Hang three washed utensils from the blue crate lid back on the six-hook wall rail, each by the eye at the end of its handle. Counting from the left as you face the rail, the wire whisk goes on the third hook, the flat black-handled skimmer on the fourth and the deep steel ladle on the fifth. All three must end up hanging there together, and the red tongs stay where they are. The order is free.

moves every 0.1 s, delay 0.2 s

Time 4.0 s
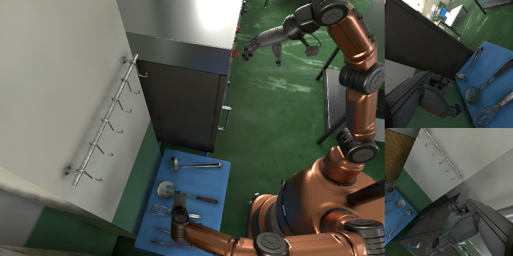C561 R551636384501600500403501523081t513490603i518589604m503590605r489590602e628642378 L486774310483598507495506400040t513487604i518435605m503434605r490434602e558707260

R501519500e500520500 L501519500e500520499
R501518500e498520499 L501518500e500519500
R500520500e500520500 L500520500e500520500
R500520500e500520500 L500520500e500521500
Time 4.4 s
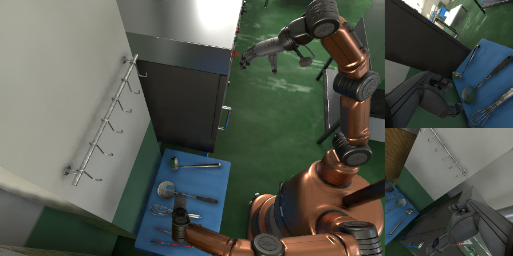C561 R551645384501600500403501523081t513490603i518589604m503590605r489590602e628651378 L486783310483598507494506400040t513487604i518435605m503434605r490434602e558715260

R501519500e499520499 L500519500e500520500
R501520500e501520500 L500520500e500520500
R501520500e500520500 L501520500e500520500
R501519500e498521499 L501519500e500520500
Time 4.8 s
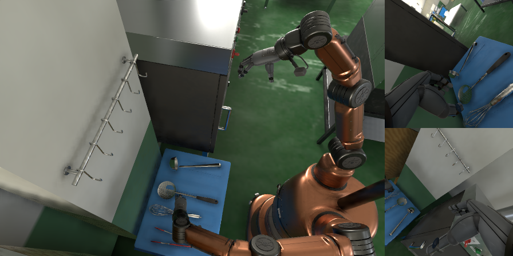C561 R551654384501600500403501523081t513490603i518589604m503590605r489590602e628660378 L486792310483598507495506400040t513487604i518435605m503434605r490434602e558724260

R500520500e499521500 L500519500e500521500
R500520500e499521500 L500519500e500520500
R501520500e500521500 L500520499e500520500
R501520499e500521499 L500520500e500521500
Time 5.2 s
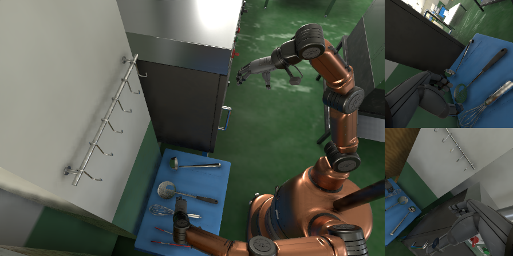C561 R551663384501600500403501523081t513490603i518589604m503590605r489590602e628669378 L486801310483598507495506400040t513487604i518435605m503434605r490434602e558733260

R500521500e501520501 L500522500e500522500
R500519500e499520500 L501520500e500520500
R500519500e500520500 L501519500e500519500
R501520500e501520500 L500519500e500520500
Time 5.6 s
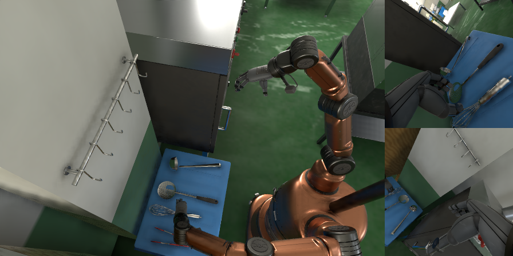C561 R551672384501600500403501523081t513490603i518589604m503590605r489590602e628678378 L486810310483598507495506400040t513487604i518435605m503434605r490434602e558743260

R501520500e500521500 L500519500e500520500
R500520500e500521500 L500520500e500521500
R500520500e500520500 L500520500e500520500
R501518500e498520499 L501519500e500519500
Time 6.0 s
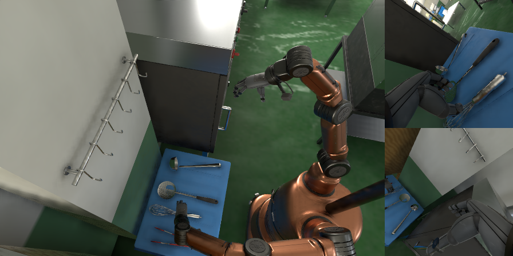C561 R551680384501600500403501523081t513490603i518589604m503590605r489590602e628687378 L486819310483598507495506400040t513487604i518435605m503434605r490434602e558751260

R501515500e493522496 L501515500e500517500
R500512500e490521493 L500511500e500514500
R500508499e494513495 L500507500e500509500
Re499505499 L500503500
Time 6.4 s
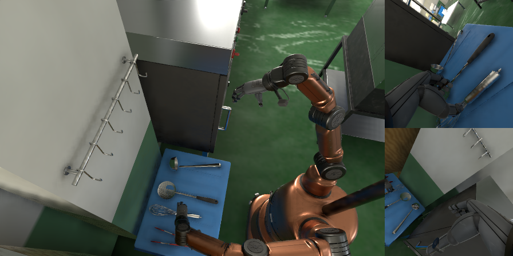C561 R551688385501600500403501523081t513490603i518589604m503590605r489590602e627696377 L486826310483598507495506400040t513487604i518435605m503434605r490434602e558759260

hold
hold
hold
hold
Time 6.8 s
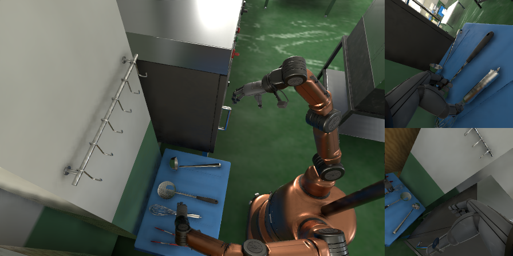C561 R551689384501600500403501523081t513490603i518589604m503590605r489590602e625700376 L486827310483598507495506400040t513487604i518435605m503434605r490434602e558762260

L502510501500501500500
L504520503500502500500
L504528504500502500500
L503531503
L502528501500501500500
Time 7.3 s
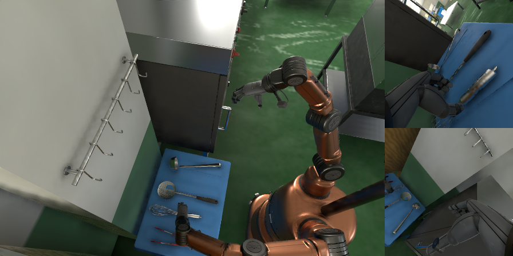C561 R551689384501600500403501523081t513490603i518589604m503590605r489590602e625700376 L487832311484598507493506400040t513487604i518435605m503434605r490434602e558764260

L501523500
L500517500
L500510500
L501508500
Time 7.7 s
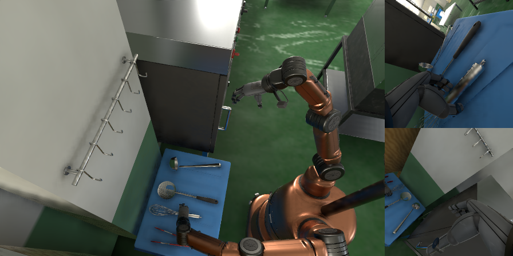C561 R551689384501600500403501523081t513490603i518589604m503590605r489590602e625700376 L488844312484598507491506401040t513487604i518435605m503434605r490434602e558773263

Lt500501501
R498501500 L500508500
hold
hold
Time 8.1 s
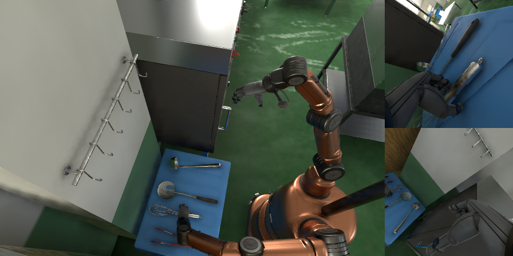C561 R551689384501600500403501523081t513490603i518589604m503590605r489590602e625699376 L488845312483598506492505400039t513487604i518435605m503434605r490434602e558774263

L501504500t500496501i500505500m500505500r500505500
L501501500t500496500
L500500500t500495500i500505500r500505500
Lt500495500i500506500m500504500r500505500
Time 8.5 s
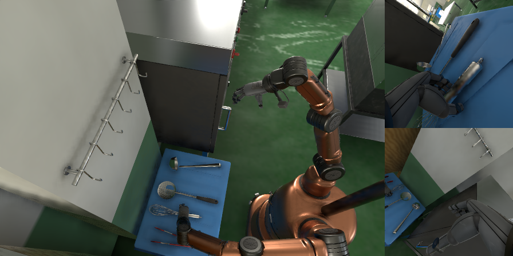C561 R551689384501600500403501523081t513490603i518589604m503590605r489590602e625699376 L488845312483598506492505400038t513486604i518436605m503435605r490435602e558774263

Lt500495500i500505500m500504500r500505500
Lt500495500i500506500m500504500r500505500
Lt500495500i500506500m500504500r500506500
Lt500495500i500506500m500504500r500506500
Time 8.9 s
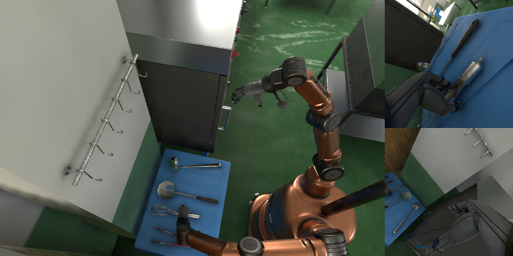C561 R551689384501600500403501523081t513490603i518589604m503590605r489590602e625699376 L488845312484598507491505401027t512482605i518443605m504441605r490442602e558774263

Lt500495500i500506500m500504500r500506500
Lt501495500i500506500m500504501r500506500
Lt501499500i500506500m500504501r500501499
Li500501499m500505500
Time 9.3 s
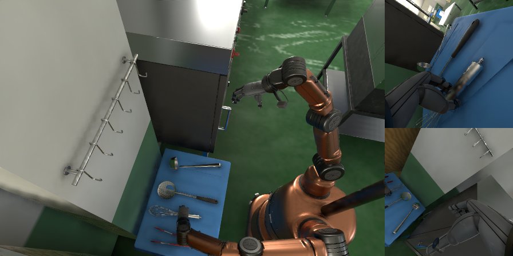C561 R551690384501600500403501523081t513490603i518589604m503590605r489590602e625699376 L488845312484598507491506401017t512477605i518450606m504446605r489448603e558774263

Lm500506499
Lm500506499
Lt501493498i500505499m500501499
Lt501486497i499509498m500501499
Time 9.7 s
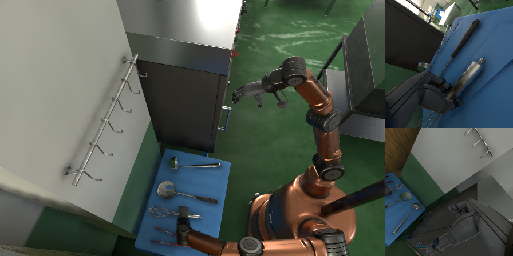C561 R551690384501600500403501523081t513490603i518589604m503590605r489590602e625699376 L488845312484598507491506401013t512478605i518452606m504451606r489449602e558774263

L501498500t502481494i499511496m500503498r500501500
L501487500t502482494i499511496m500504498r500502499
L502473499i500510496m500504498
L504456499t501492498i500507498m500502499
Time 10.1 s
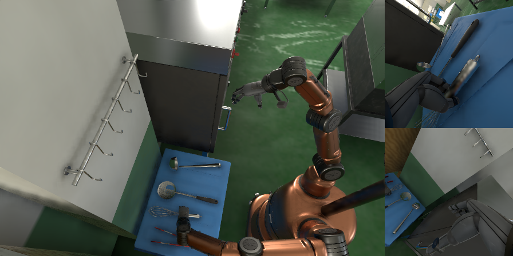C561 R551690384501600500403501523081t513490603i518589604m503590605r489590602e625699376 L488845312484598507491506401005t512472604i517455605m503453605r489449602e558773263

L505444499501499499500i499509497
L506440502502495497500t501490497m500502499
L506443504503492494500t502487496i499510496m500503499
L506454507504488490500t502486495
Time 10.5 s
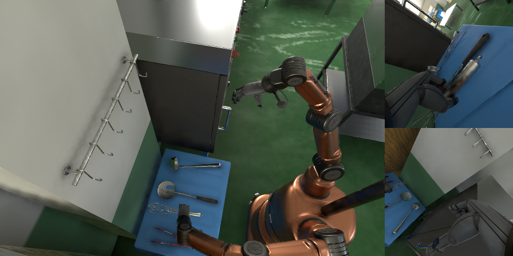C561 R551690384501600500403501523081t513490603i518589604m503590605r489590602e625699376 L489827311484598507492506401004t512471604i518455605m503454604r489450601e559760258

L505465509505485487500t502486495i499511496
L505472510505483487500i499510496
L504474509506483487500
L504475510506484487500
